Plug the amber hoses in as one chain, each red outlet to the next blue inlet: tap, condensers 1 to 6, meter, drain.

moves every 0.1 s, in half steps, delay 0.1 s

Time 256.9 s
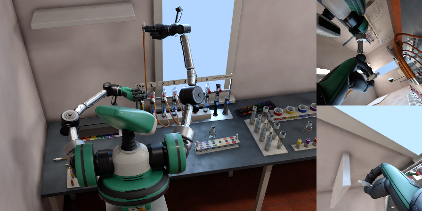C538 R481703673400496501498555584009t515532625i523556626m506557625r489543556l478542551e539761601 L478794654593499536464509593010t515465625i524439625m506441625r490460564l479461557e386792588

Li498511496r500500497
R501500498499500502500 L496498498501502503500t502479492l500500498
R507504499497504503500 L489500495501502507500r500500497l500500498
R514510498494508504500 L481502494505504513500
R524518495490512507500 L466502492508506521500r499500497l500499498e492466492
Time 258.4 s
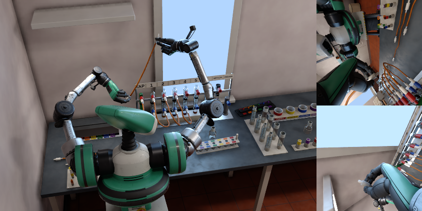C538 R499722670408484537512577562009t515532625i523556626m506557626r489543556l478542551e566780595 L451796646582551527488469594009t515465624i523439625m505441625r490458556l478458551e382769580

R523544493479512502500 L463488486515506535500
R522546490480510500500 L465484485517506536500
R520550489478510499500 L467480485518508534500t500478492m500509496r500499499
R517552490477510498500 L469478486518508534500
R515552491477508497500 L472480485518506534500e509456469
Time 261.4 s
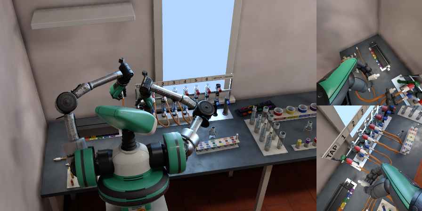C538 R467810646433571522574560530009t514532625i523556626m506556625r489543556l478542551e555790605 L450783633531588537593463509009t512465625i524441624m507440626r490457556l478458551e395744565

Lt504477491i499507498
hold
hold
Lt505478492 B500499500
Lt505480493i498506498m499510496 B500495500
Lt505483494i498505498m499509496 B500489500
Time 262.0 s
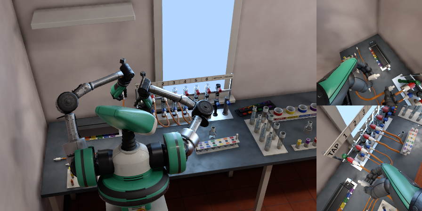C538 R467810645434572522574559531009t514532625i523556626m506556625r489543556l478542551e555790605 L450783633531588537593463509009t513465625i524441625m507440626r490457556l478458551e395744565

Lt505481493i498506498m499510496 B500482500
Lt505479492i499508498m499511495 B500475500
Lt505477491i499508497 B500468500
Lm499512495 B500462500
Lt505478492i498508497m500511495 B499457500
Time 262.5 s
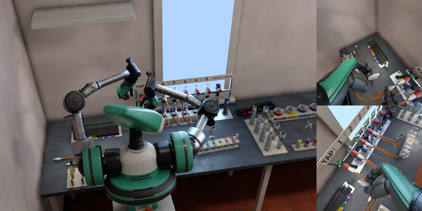C538 R479810648434572522574559531009t514532625i523556626m506556625r489543556l478542551e569790608 L462783635531588537592463509009t514465625i524440625m506440626r490457556l478458551e409744568

Lt505479492 B499452500
Lt505478491 B500447500
B500443500
Lm498512495 B500440500
B499437500
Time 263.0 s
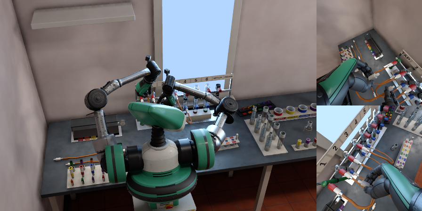C538 R502810652434572522574559531009t514532625i523556626m506556625r489543556l478542551e591790612 L485783639531588537593463509009t514465625i524440625m507440626r490457556l478458551e431744572

B499435500
B499434500
B500435500
R500500500 B500435500
B500436500
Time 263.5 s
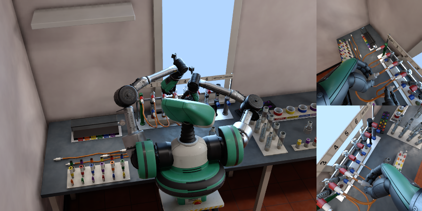C538 R539810659434571522574560531009t514532625i523556626m506556625r489543556l478542551e631790619 L523783646531588537593463509009t514465625i523440625m505441626r490457556l478458551e471744579

B500438500
B499441500
B499445500
B500449500
B500454500
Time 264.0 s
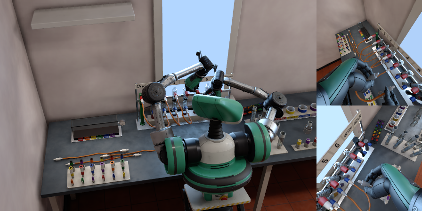C538 R570810664434571522574560531009t514532625i523556626m506556625r489543556l478542551e661790625 L554783651531588537593464509009t514465625i523440625m505441626r490457556l478458551e500744584

B500459500
B500465500
B500471499
B499478500
B500485500
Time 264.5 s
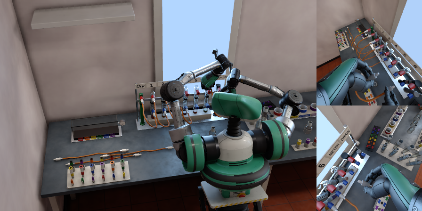C538 R589810668434571522574560530009t514532625i523556626m506556625r489543556l478542551e678790628 L572783655531588537593464509009t514465625i523440625m505441626r490457556l478458551e518744587

B500492500
hold
hold
hold
hold
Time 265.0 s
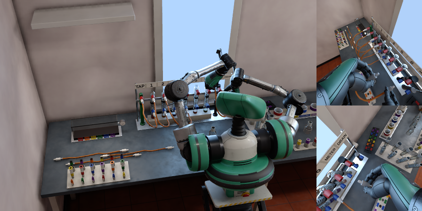C538 R592810668434572522574560531009t514532625i523556626m506556625r489543556l478542551e680790628 L575783655531588537593463509009t514465625i523440625m505441626r490457556l478458551e520744588

hold
R494508499498500499500 L493508501496500498500
R481520498494502499500 L479518504492498499500t504481493i499507498m500509496
R462538496488502497500 L461536509485496495500t504484494i499506498m500508496
R447554496484504497500 L447550512476494494500t504482493i499507498m500509496
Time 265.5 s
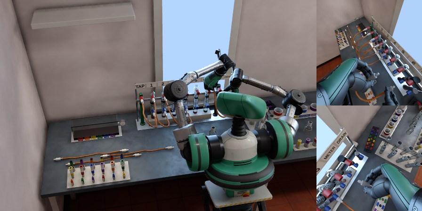C538 R589813668434572520575560528009t514532625i523556626m506556625r489543556l478542551e676791630 L572786656531589534592463511009t514465625i523440625m506441626r490457556l478458551e517746589

R436570496481504498500 L434566517468494493500t504483494i499506498m500508496
R430578495479504497500 L427572518466494492500t504481493i499507498m500509496
R428580495477506497500 L424576519465492491500t504479493i499508498m499510496
R428580495476506496500 L425574517466492492500t504477491i499509497m499511495
R436574502479504497500 L433570523468494493500t504480493i499507498m499510496
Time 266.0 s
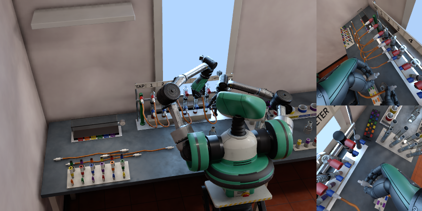C538 R572832667437577508577562513009t514532625i523556626m506556625r489543556l478542551e658798636 L554804660536593509589462527009t515465625i524440625m506441626r490457556l478458551e508758596

R449566512482502496500 L447564531475496493500t503483494i499506498m500509496e503542532
R466552522486502498500 L463552538480496496500
R480540526489502500500 L479538539486498498500t504481493i498507498m500510496
R490524522494502499500 L491524531t504478492i498508497m499511495
R495512515 L496514520498500499500t504478491i498509497
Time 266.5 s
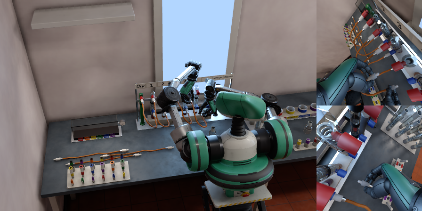C538 R561847671438579498579562503009t514532625i523556626m506556625r489543556l478542551e646803637 L543818668541591492586465537009t515465625i524440625m507441626r490457556l478458551e513768605

R499504508500500500500 L498504510t504481493i499507498
R499502502500500500500 Lt504484494i499506498m500508496
Lt504483494m500509496
Lt504481493i499507498m499510496
Lt504478491i499508497m499511495
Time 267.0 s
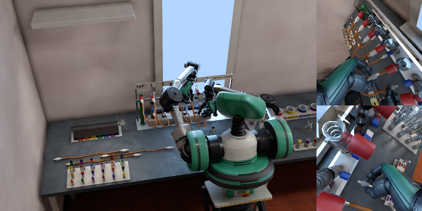C538 R561848673438579497579562502009t514532625i523556626m506556625r489543556l478542551e645804637 L543820670541591492586465537010t515465625i524440625m507441625r490457556l478458551e514769605

Lt504477491i498509497
hold
hold
R498498504 L498500504500502500500
R498498510 L498500510500504500500
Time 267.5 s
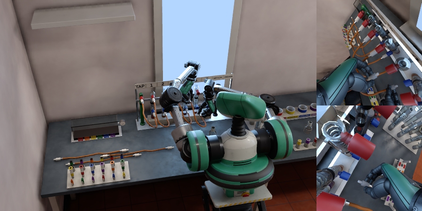C538 R561848673438579497579562502009t514532625i523556626m506556625r489543556l478542551e645803637 L543820671541591492586465536009t515465624i524440625m507441625r490457556l478458551e514769605

R496498518503502499500 L499500517503510499500
R496500524504504500500 L497500523504514500500
R495500526504504500500 L496500524504512500500
R495498522504502502500 L497500521504508500500t504479492
R497498516 L499498517503506499500t503484494i499506498m499508496
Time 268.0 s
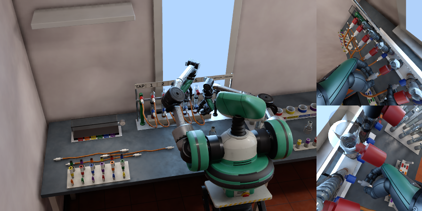C538 R560848679438579500579562502009t514532625i523556626m506556625r489543556l478542551e642803637 L542820676540591491589464527009t515465624i524440625m507441625r490457556l478458551e517770607

R499498513 L499498513
R499500508 L499500508
R498500505 L498500505
R498500504 L500498504
L501498503
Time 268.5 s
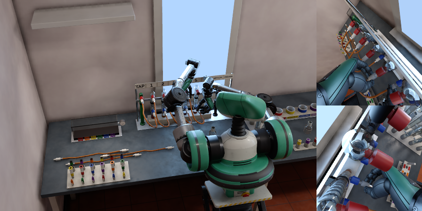C538 R560848681438578500578562502009t514532625i523556625m506557625r489543556l478542551e641803637 L542820678540591491589464526010t515465624i524440625m506441625r490457556l478458551e520771609

hold
Lt503481494i499508498m500509497
Lt503479492i499509497m500510496
Lt503478491m499511495
Li498510497
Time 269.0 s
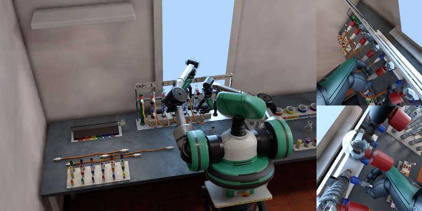C538 R560848681438578501578562502009t514532625i523556625m506557625r489543556l478542551e641803637 L542820678540591491589464526009t515464624i524439625m506440626r490457556l478458551e520772609

R497500501501500498500t506527490i497483492m500490494 Lt504473489i498512496m499514493r500500501
R496498505502502495500t508541479i495475487m499482490r500500501l501499501 L499498506498500505500t506460478i496520492m499521489l500500501
R494498508503504488500t510549470i495471483m499478486 L500496511493500510500t506461479i497519492m499520489
R492498514504504486500m498477486 L500496515494500515500t507457474i496522490m498523487r499499500
R490498517503502488500t510551466i494473485m497475484r500500499l500500499 L501498518497500512500t508454470i496524489m497525485
